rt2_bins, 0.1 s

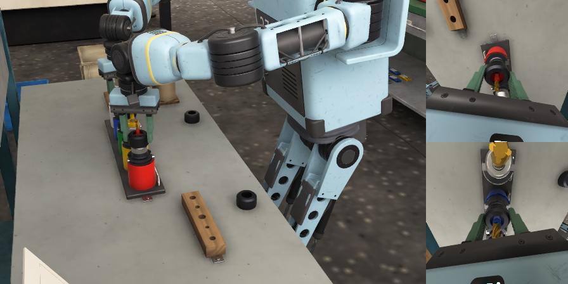R 490 -180 144, 0 -1 -100, -97 -24 0, 50. L 492 91 150, -1 0 -100, 92 -40 -1, 49. Base. Camera 650 1184 727, -27 -84 -48, -95 31 0

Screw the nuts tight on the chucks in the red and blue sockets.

0 128 128 128 129 128 85 161 128 128 128 127 128 85 162 128 128 128
